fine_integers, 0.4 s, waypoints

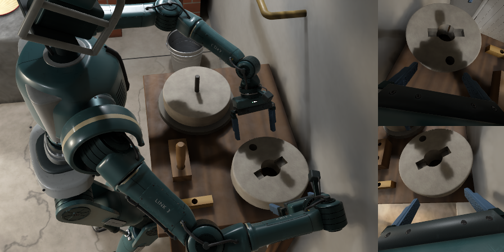R 501 -413 100, 4 57 -82, 100 -7 0, 110. L 514 -157 98, -5 -57 -82, -100 9 0, 110. Base. Camera 38 -759 1148, 22 54 -81, 93 -37 1
50066,-41289,9959,-19505,-18123,-6054,11000,51419,-15668,9802,17793,-19438,5654,10956,0,0,0

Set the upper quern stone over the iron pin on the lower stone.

49950,-41010,5374,-19602,-18064,-6111,11000,51516,-15666,5143,17791,-19438,5654,10956,-49,20,-3
